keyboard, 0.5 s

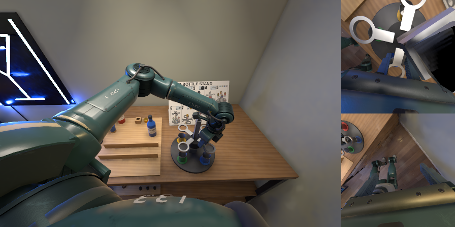R 381 135 19, 0 100 0, 87 0 -50, 110. L 157 457 328, -12 98 13, 75 1 66, 36. Base. Head 30 40. Camera 594, 0 64 77, 100 0 0

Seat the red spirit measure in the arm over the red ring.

L> a48 r65 s22 q1 l1 z18
